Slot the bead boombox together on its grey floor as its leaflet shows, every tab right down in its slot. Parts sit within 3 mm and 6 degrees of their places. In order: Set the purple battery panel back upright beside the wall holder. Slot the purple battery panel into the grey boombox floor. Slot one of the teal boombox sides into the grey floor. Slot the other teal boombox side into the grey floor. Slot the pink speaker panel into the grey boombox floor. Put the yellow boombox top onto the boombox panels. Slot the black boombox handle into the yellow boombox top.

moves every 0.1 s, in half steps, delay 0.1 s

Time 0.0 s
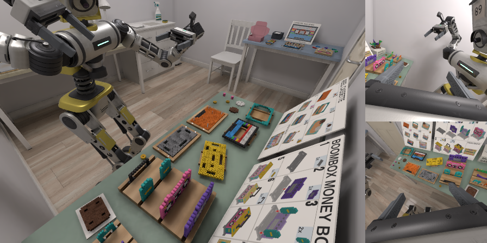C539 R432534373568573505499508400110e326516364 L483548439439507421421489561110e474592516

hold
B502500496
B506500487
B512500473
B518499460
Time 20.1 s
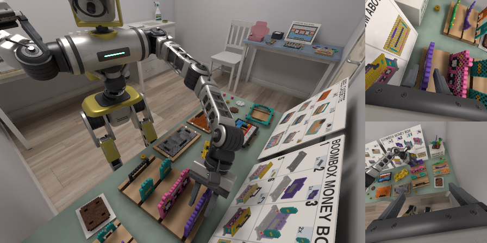C539 R412534340559573465442508419110e320516394 L513620302472587459417500556038e514566395

L500498500500500500462
hold
L500500500
hold
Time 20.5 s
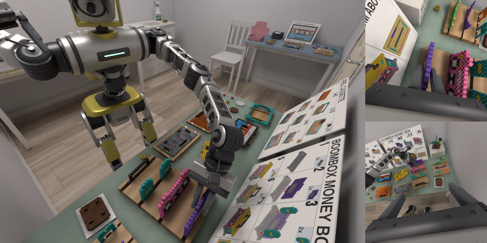C539 R412534340559573465442508419110e320516394 L512620302472587459417500556009e514566395

L500498500
L500484500
L500464500
L500438500
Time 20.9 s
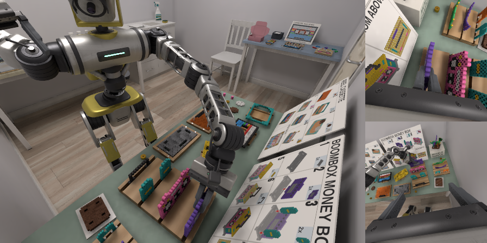C539 R412534340559573465442508419110e320516394 L513618302472587459417500556009e514565395

L501416502
L498404511
L494406524
L493428550500502500500
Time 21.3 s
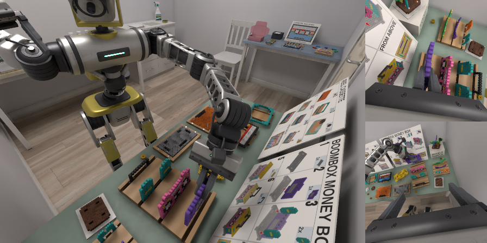C539 R412534340559573465442508419110e320516394 L512597305472587458417500556009e521555399

L489452577501504502500
L487476595501504502500
L485494602501504502500
L483504603503504501500
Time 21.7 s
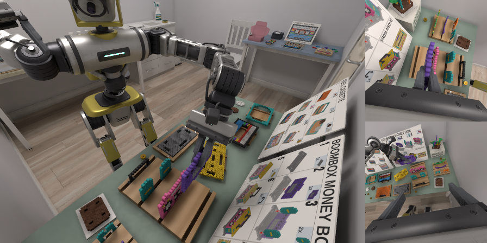C539 R412534340559573465442508419110e320516394 L509591323471586459418500558009e535555417

L483504603503504501500
L482504605501504502500
L482504605501506502500
L483504603
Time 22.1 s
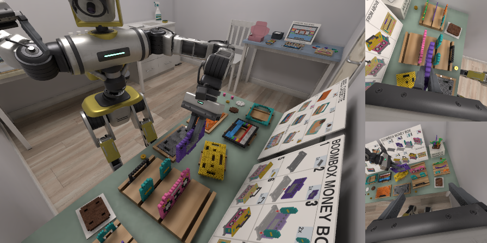C539 R412534340559573465442508419110e320516394 L506591343470586459420500560009e542556431

L483502603502504499500
L483502596500504500500e510496588
L486504587501504502500e505492580
L490504564
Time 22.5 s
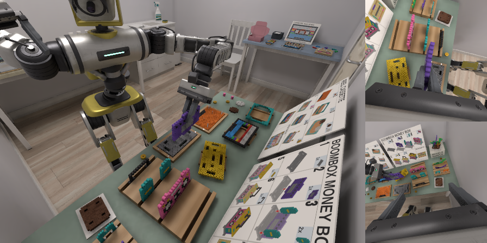C539 R412534340559573465442508419110e320515394 L502591365469586460421501562009e545556451

L494502541
L496500523
L499502513500502500500
L500500504
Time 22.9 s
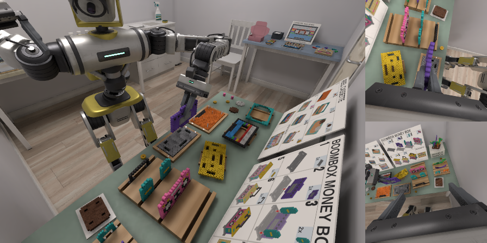C539 R412534340559573465442508419110e320516394 L501592373469586461422500562009e545555460

hold
hold
L500500500
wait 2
L500516500
L500534500
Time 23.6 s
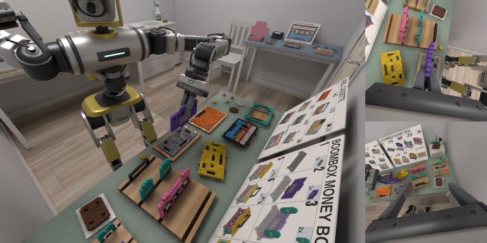C539 R412534340559573465442508419110e320516394 L501592373468586461422500563009e545555461

L500556500
L501572497
L501580497
L500576500
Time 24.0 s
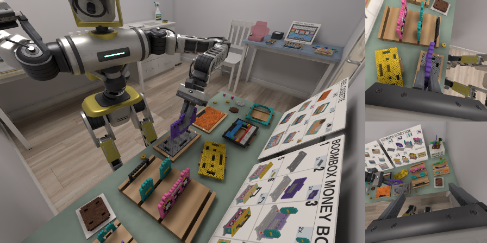C539 R412534340559573465442508419110e320516394 L501603373468586461422500563009e545560462

L499558503
L500540500
L500528500502500499500
L500520500
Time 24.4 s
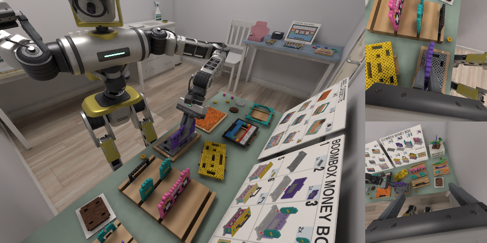C539 R412534340559573465442508419110e320516394 L501616373468586461422500563009e544565462

L500516500
L500514500
L500510500
hold
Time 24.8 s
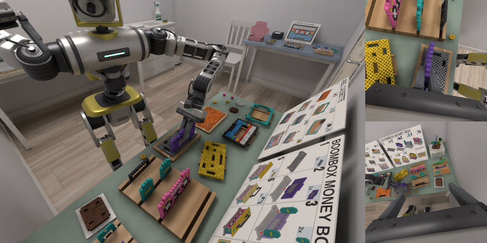C539 R412534340559573465442508419110e320516394 L501620373468587461422500563009e544566462

hold
L500500500500500500500
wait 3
L500500500500500500521
hold
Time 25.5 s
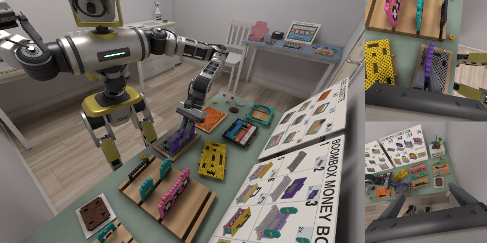C539 R412534340559573465442508419110e320516394 L501620373468587461422500563020e544566462

hold
hold
hold
L500488500
L501472502
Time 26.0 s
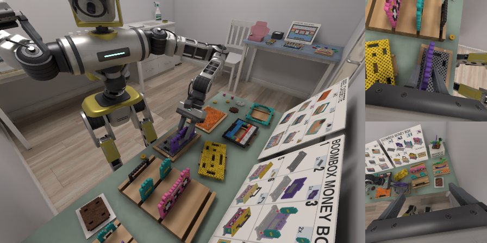C539 R412534340559573465442508419110e320516394 L501620373468587461422500563030e544566462

L501446497
L499426492502500499500
L486440464506498498500
L471472430509494495503
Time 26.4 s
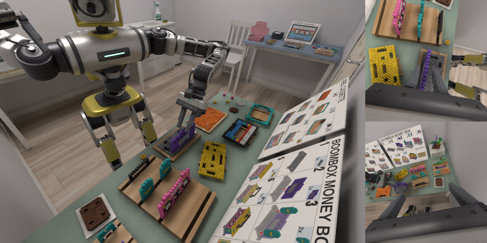C539 R412534340559573465442508419110e320516394 L501607372469587462422500563030e545563461

L463496409512492491500
L464504407513492489500
L465506408511492489500e469486379
L466506410510494492503
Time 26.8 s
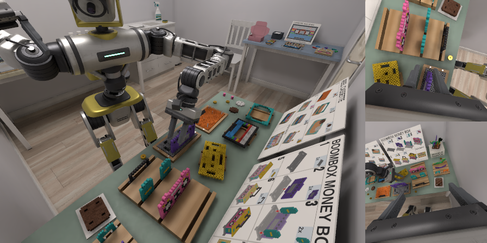C539 R412534340559573465442508419110e320516394 L493606352476592469419499559033e542562436

L471506423510494492500
L477506440506494493500
L488502462503496497500
L495502481
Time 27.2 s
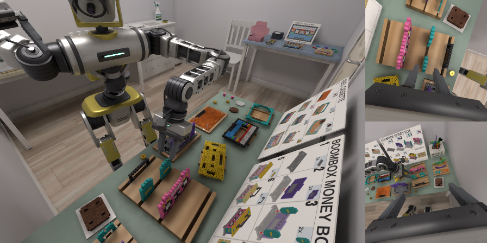C539 R412534340559573465442508419110e320516394 L487608337483595474416500555036e533559413

L497502493
hold
L500500500
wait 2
L500514500
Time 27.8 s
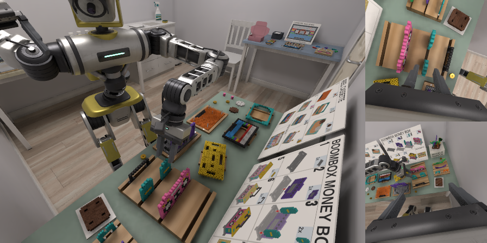C539 R412534340559573465442508419110e320516394 L487608336483595474416500555036e532559412

L500532500502500499500
L499546498
L499552498500502500500
L500546500
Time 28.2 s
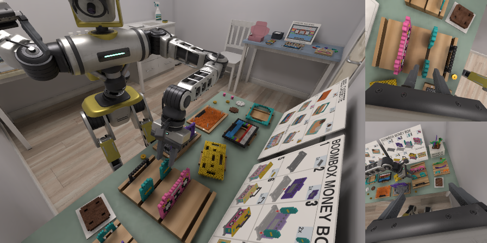C539 R412534340559573465442508419110e320516394 L487614335483595475416499555036e531562412

L500534500
L500518500
hold
hold
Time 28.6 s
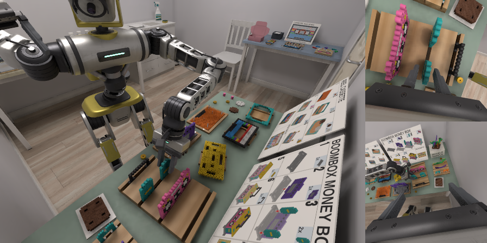C539 R412534340559573465442508419110e320516394 L487621335483595475417500556036e531566413

L500500500500500500464
hold
hold
hold
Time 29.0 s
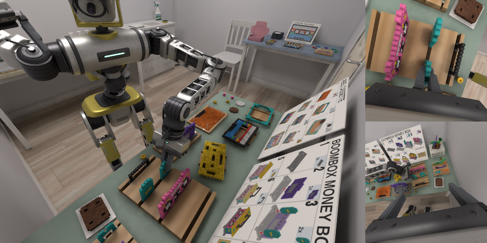C539 R412534340559573465442508419110e320516394 L487621335483595475417500556009e531566413

L500494500
L500476500
L500452500
L500424500
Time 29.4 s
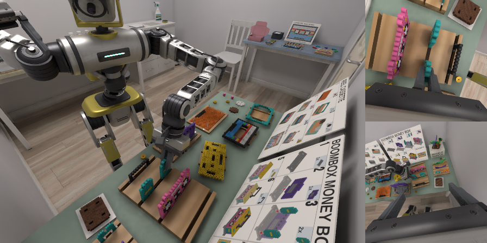C539 R412534340559573465442508419110e320516394 L487616335483595474417500556009e531563412

L502408506500496500500
L506402517500488500500
L511416530500478500500
L516442541500470500500
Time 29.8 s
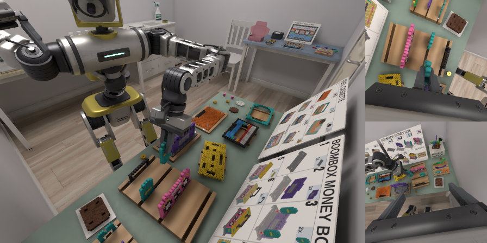C539 R412534340559573465442508419110e320516394 L488598338484595473413500550009e533556413

L518468547502464499500
L518486549502462499500
L518496549500462500500
L519500550500462500500
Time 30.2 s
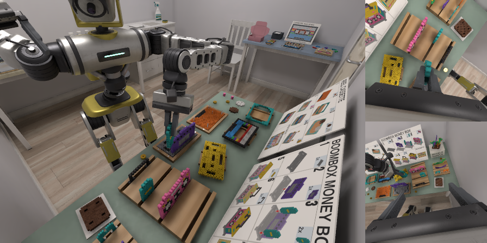C539 R412534340559573465442508419110e320516394 L491592348492595470403500525009e538551421

L520502552500462500500
L519502550501462502500
L519500550503462501500
L519500550502464499500
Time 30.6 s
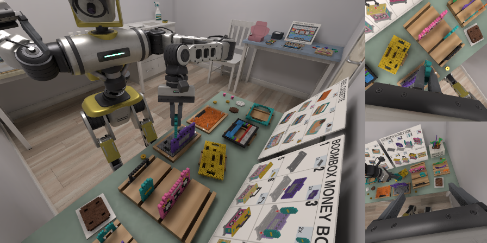C539 R412534340559573465442508419110e320516394 L496592359501595469400499496009e541551430

L517502551500464500500
L518502553500462500500e510490539
L520500552502462499500
L520500552502462499500
